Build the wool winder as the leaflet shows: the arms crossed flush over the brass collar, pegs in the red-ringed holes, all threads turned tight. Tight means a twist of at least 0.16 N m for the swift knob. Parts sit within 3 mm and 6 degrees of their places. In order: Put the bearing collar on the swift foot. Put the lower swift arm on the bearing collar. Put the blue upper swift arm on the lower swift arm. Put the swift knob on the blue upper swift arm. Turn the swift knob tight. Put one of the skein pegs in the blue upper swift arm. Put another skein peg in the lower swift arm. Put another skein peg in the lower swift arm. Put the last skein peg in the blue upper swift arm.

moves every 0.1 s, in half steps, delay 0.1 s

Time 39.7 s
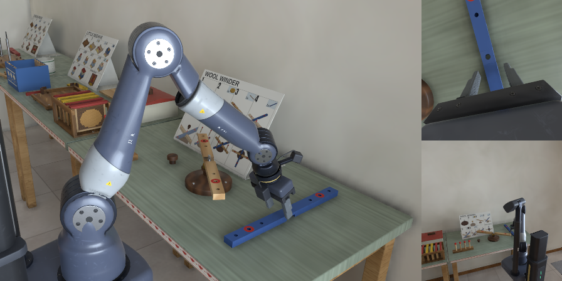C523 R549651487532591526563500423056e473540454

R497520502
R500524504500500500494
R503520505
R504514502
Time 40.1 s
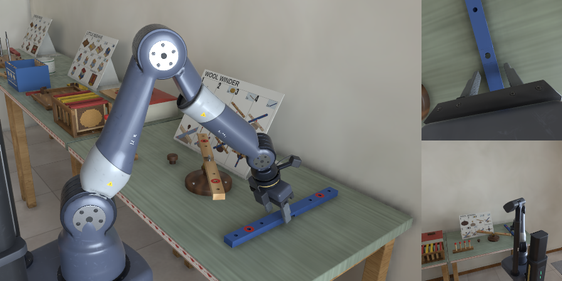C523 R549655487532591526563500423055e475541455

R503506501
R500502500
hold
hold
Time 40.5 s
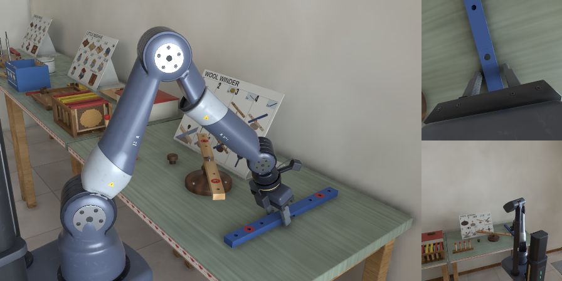C523 R550657488532591526563500423050e477542456

hold
hold
R499498498500500500470
hold
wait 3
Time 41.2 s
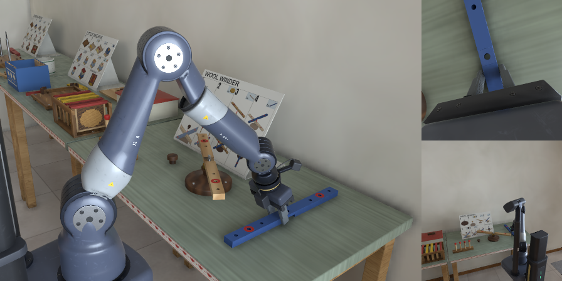C523 R550657488532591526563500423032e477542456

hold
R500494500
R500482500
R498460501500502500500
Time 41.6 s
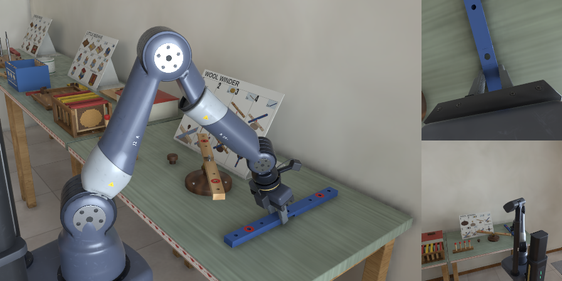C523 R550656488531591526563500423032e476541455

R495436503500504500500
R489418509500508500500
R480408518502514499500
R466412529502516499500
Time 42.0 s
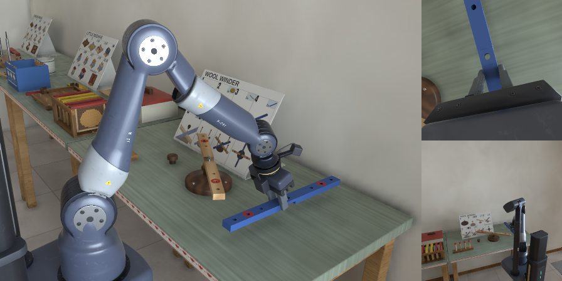C523 R548642489532591524559500420031e464536453

R452422541500518500500
R443440549500520500500
R434454558500522500500
R427472562500522500500
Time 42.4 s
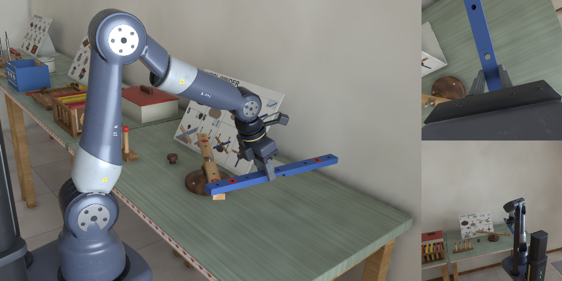C523 R539628497536591520549500413031e453533452

R425486563500520500500
R424496564502520499500
R422502565502522499500
R424508564501522502500
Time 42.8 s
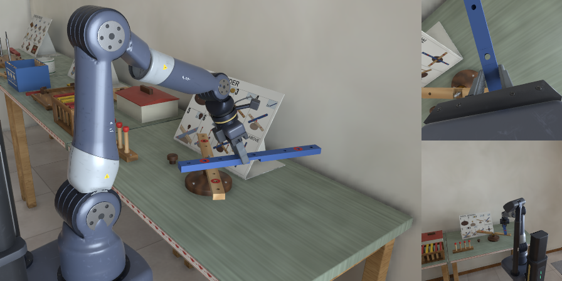C523 R523624511539591513534499406031e446532452

R422514565501520502500
R425518563501518502500
R427522562502516499500
R437524554502512499500
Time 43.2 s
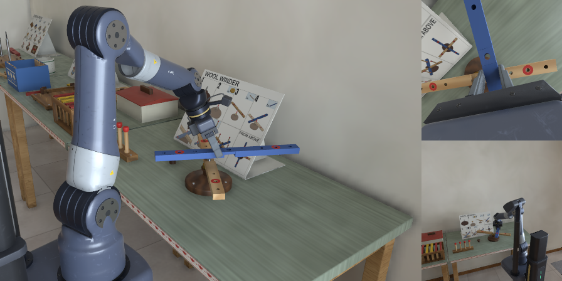C523 R506627525540591507519499402031e445533458

R449522540501506502500
R466518526501502502500
R483512514
R494506506
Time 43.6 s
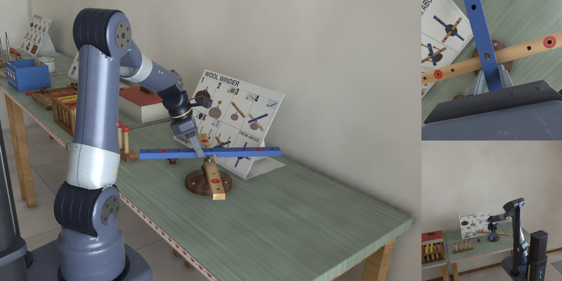C523 R495632535541591505513500401031e445535466

R498502501
hold
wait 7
R501500497
R502504496
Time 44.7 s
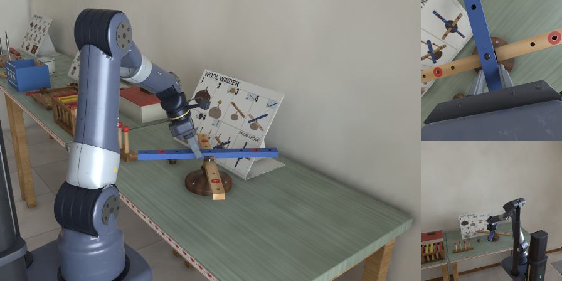C523 R494633536541591505513500401031e445535467

R504506495
R502508496
R501508497
R499508498
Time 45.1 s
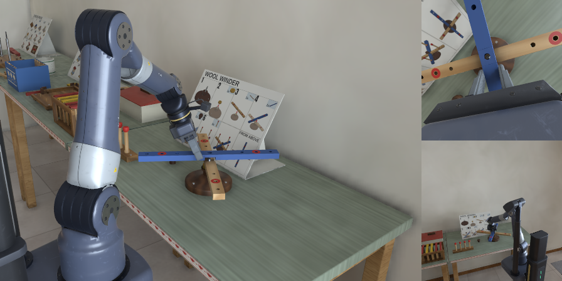C523 R494635535541591505513500401031e445535467

R500508500
R500510500
R501510497
R501508497
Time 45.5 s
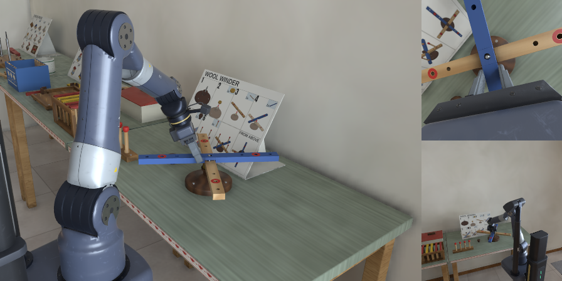C523 R494637536541591505513500401031e446535468

R501510497
R501512497
R501506497
hold
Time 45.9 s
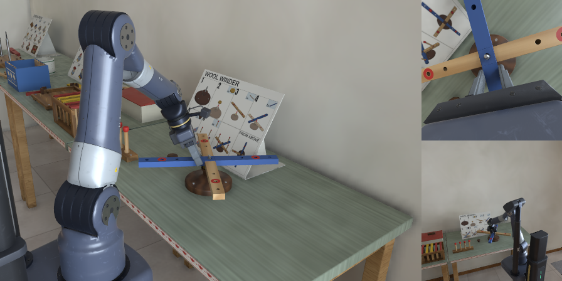C523 R494640536541591506513500401031e446536470

hold
R501500497500502500516
hold
hold
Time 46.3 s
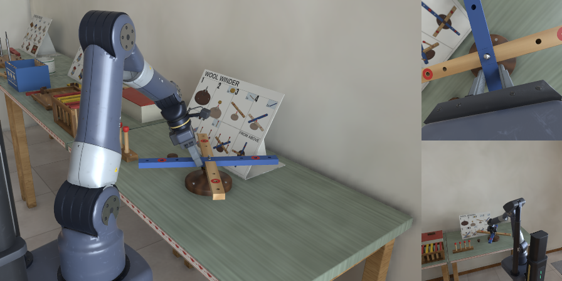C523 R494640535541591505513500401036e446536470

hold
hold
hold
R497486499500498500500
R494474501499492503500
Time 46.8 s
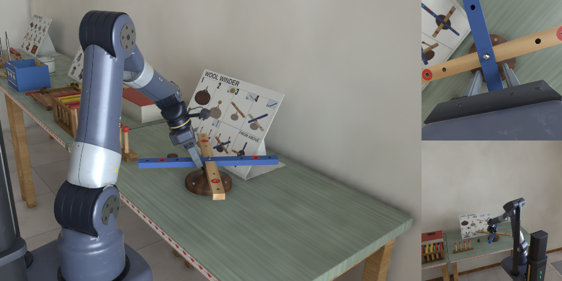C523 R494640535541591505512500401047e446536469

R487466510500474504500
R482464517499456507500
R475468526496444509500
R473478534494438510500
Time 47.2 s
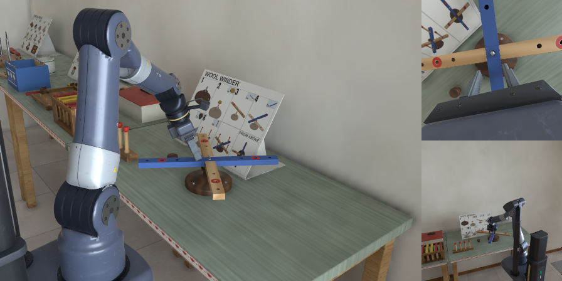C523 R492633538537592512530500405047e445534465

R472490536494434510500
R474498535494434510508
R477502536493434508500
R479506532492436507508
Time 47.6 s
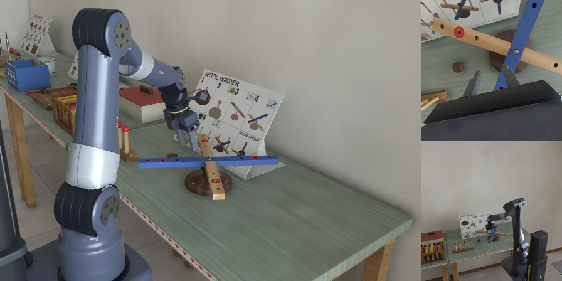C523 R486630545521595521571500430052e445534465

R480510530491436505500
R481512527491434505500
R481512527490434503500
R483512526489434501500
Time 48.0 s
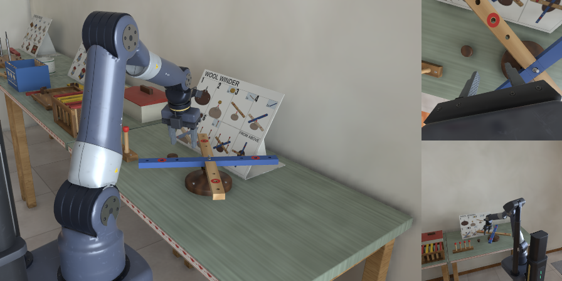C523 R481633553505598521598500478060e449538474

R483514526491436500500
R484516525491436500500
R484516525490436499500
R485518527491434496500
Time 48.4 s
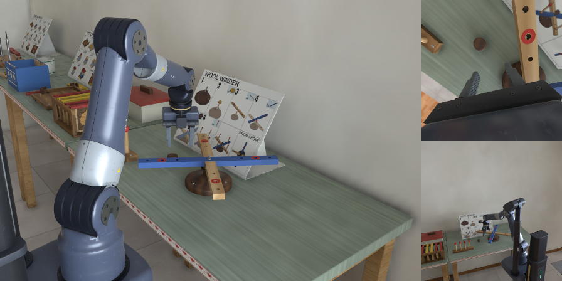C523 R478636559497599514598500521060e451541480

R485518527493436495500
R486520529493436495500
R487522530493436492500
R487526530493438492500
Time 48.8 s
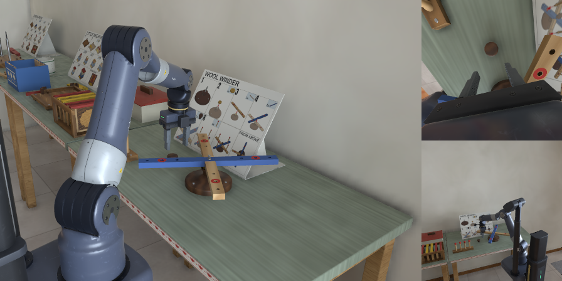C523 R474640565495600505576500565060e452546490

R486526529496448493500
R489526525497462495500
R492520518499480498500
R496514509
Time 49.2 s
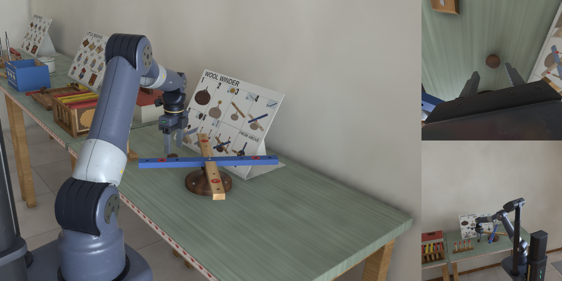C523 R472646572500600500546500589060e451552499

R498506501502500499500
hold
hold
hold
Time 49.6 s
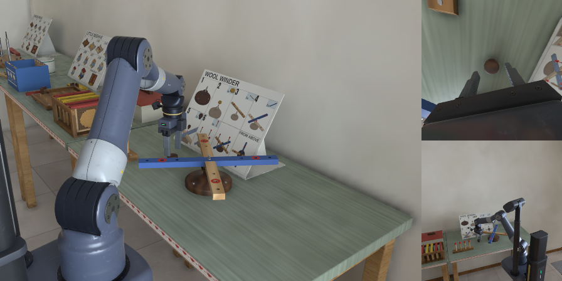C523 R471648573500600500544500590060e451553500

hold
hold
R501498497
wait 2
R501504497
R499512498
R499522498
R498526501500500500494
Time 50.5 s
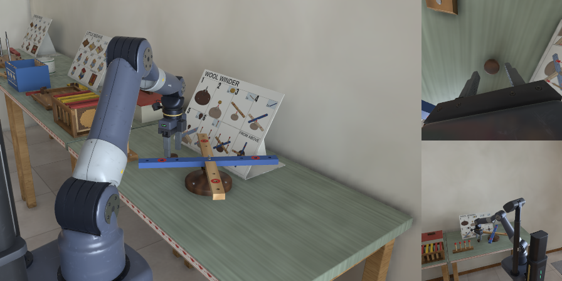C523 R471650573500600500544500590060e451554501

R500524500
R499516498
R501506497
hold
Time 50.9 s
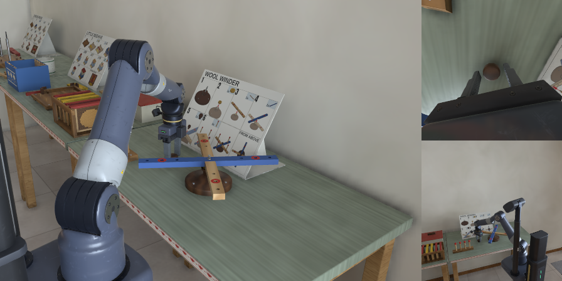C523 R471655573500600500544500590054e452555503

hold
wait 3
R499498498500500500475
hold
hold
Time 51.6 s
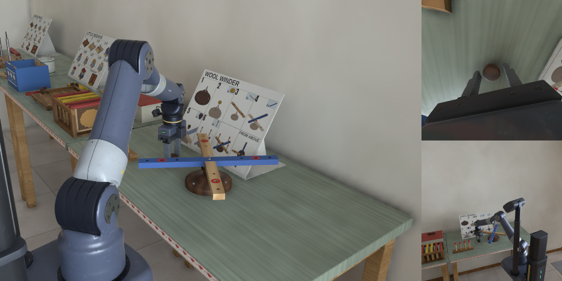C523 R471655574500600500544500590043e452555503

R501500497
hold
hold
R501492497
R501480497
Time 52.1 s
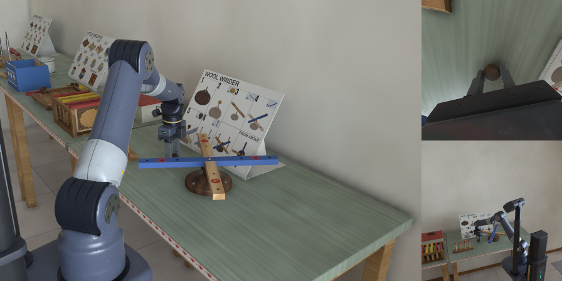C523 R471655574500600500544500590036e452555503

R505458493500492500500
R513434483500478500500
R530420464501456502500
R551416441501432502500
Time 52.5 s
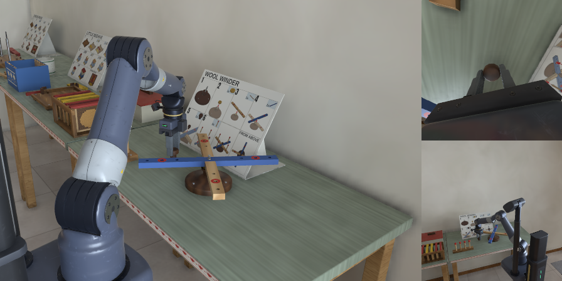C523 R472647572500600499537500593036e451552499

R567428423500418500500
R576440411500408500500
R579456409500410500500
R579468409500418500500
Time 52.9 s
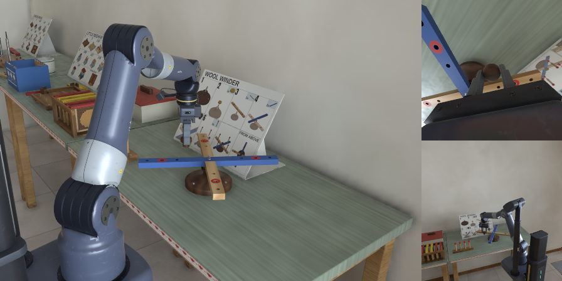C523 R485631557500600500479500598036e454543485

R571480418500434500500
R556490436500456500500
R536500459499478498500
R520506475499492498500
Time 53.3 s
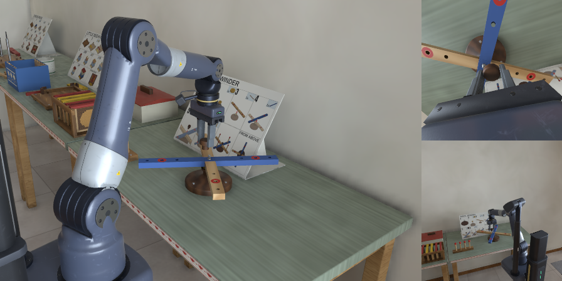C523 R500626540499600500436499576036e457539474

R509506488
hold
hold
R499498498
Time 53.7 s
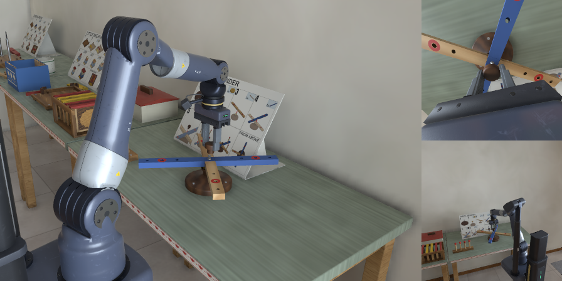C523 R503628537500600500433500574036e458539473

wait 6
R499500498
R497502499
R495504499
R496506498
R497508499
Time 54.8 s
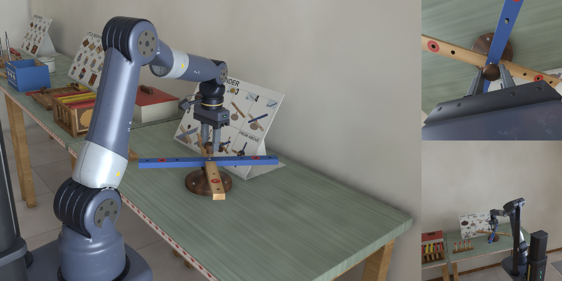C523 R502628537500600500433500574036e457539473

R499508498
R499508498
R501508497
R499508498
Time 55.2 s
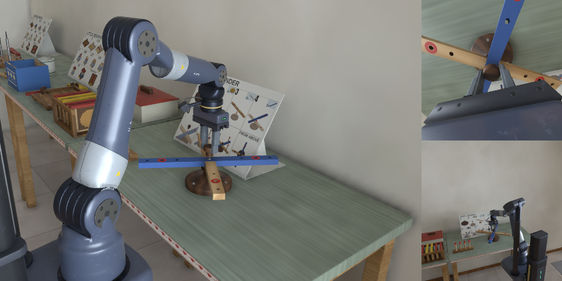C523 R502630537500600500433500574036e458539474

R499506498
R499506498
hold
hold
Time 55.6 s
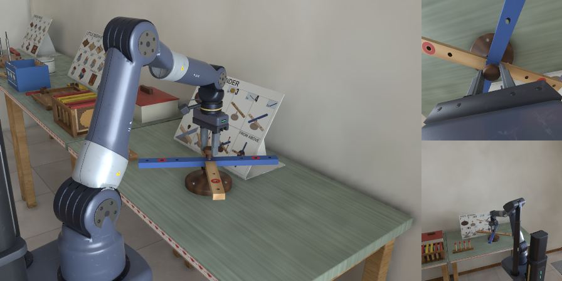C523 R502631537500600500433500574036e458539474

R499502498500534500500
R499504498500570500500
R499504498500592500500
R501504497500610500500
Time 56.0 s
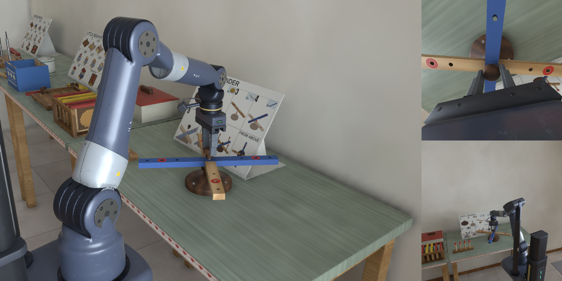C523 R502631537500600500471500596036e458539474

R501504497500616500500
R501504497500618500500
R501504497500616500500
R501504497498618501500
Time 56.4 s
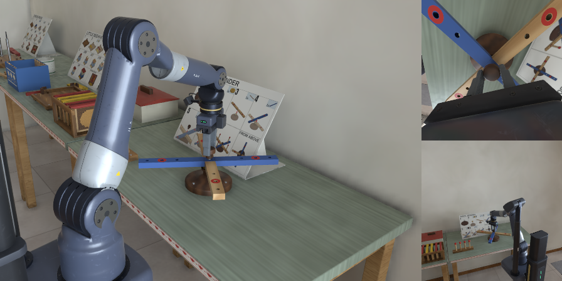C523 R502632537500600500545500589036e458539474

R501504497498618501500
R501504497500616500500
R501504497500618500500
R501504497498618501500
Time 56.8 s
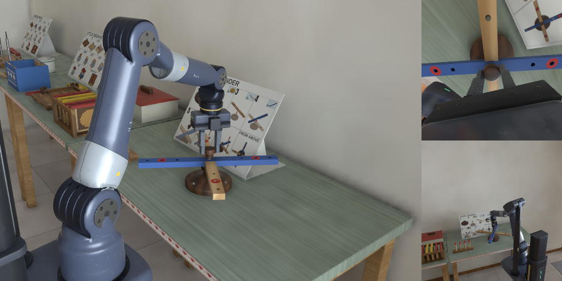C523 R502632537500600500597500524036e458539474

R499504498498618501500
R499504498498620501500
R499504498498618501500
R499504498498616501500
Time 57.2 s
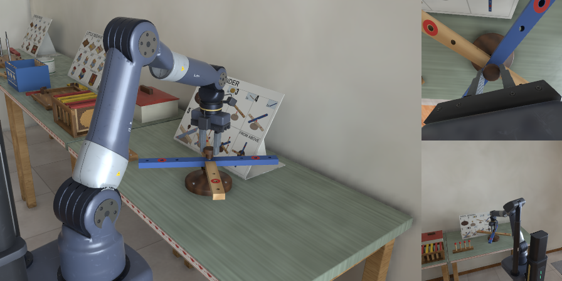C523 R502632537500600500573500432036e458540474

R499504498500618500500
R499504498500618500500
R499504498498616501500
R499504498498618501500
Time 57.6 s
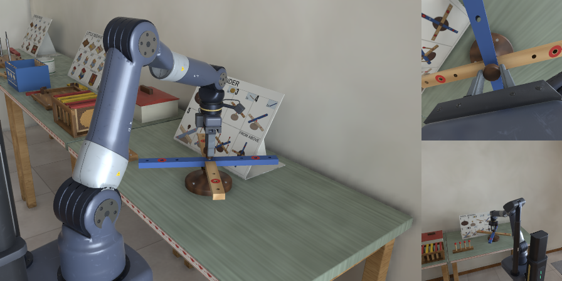C523 R502632537500600500505500400036e458539474

R499504498498618501500
R499504498498618501500
R499504498498616501500
R499504498498618501500
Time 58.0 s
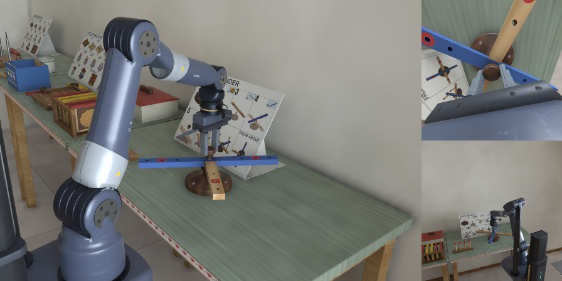C523 R502632537500600500420500440036e458539474

R499504498498618501500
R499504498498616501500
R499504498498602501500
R499504498498582501510
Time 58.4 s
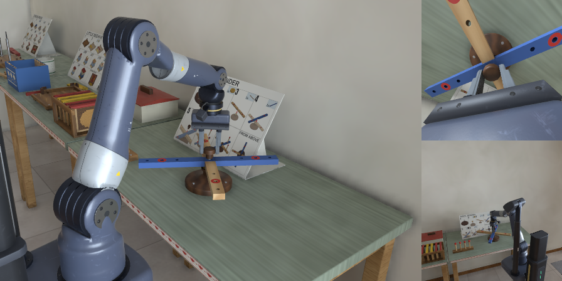C523 R502632537500600500401500511036e458539474

R499504498500548500500
R499504498500518500500
hold
hold
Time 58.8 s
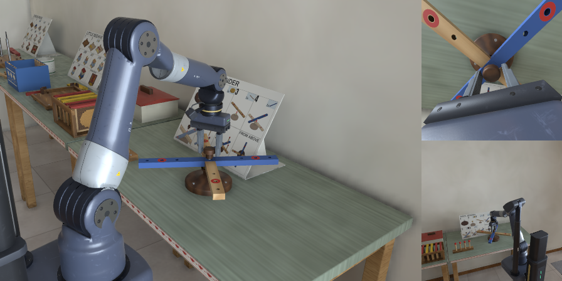C523 R502632537500600500409500541046e458540474

hold
R501498497500466500500
R501498497500430500500
R500498500500406500500
R500500500500390500500
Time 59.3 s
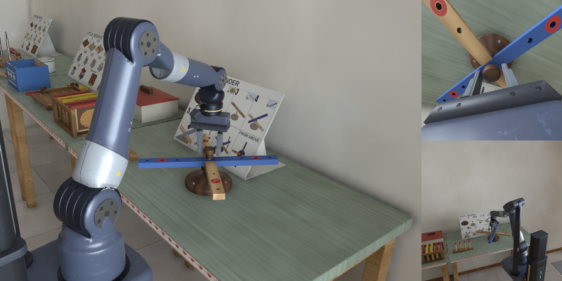C523 R502632536500600500401500516046e458540474

R499500498501384502500
R499500498501382502500
R501498497503386501500
R501498497502382499500
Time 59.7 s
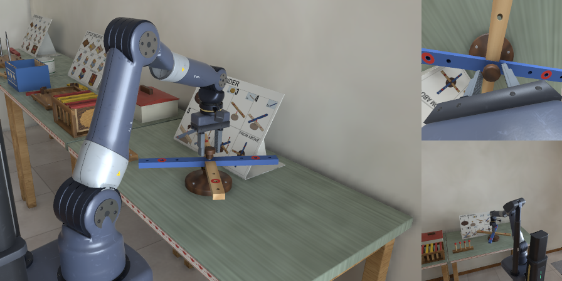C523 R502632537500600500423500437046e458540474

R501498497500384500500
R499500498500384500500
R499500498501386502500
R499498498500384500500
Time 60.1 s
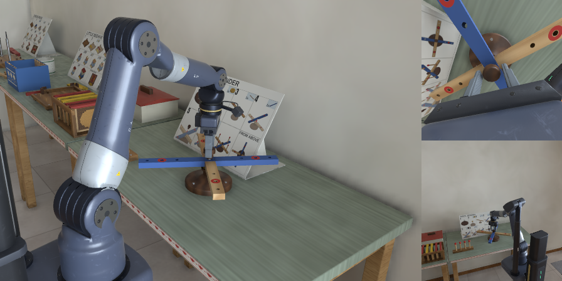C523 R502632536500600500500500400046e458540474

R502498499500384500500
R500500500500384500500
R499500498501386502500
R499500498501384502500
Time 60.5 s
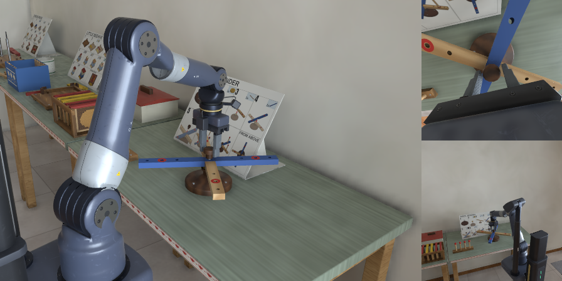C523 R502632537500600500584500446046e458540474

R501498497500384500500
R501498497502384499500
R499498498502384499500
R499500498500384500500
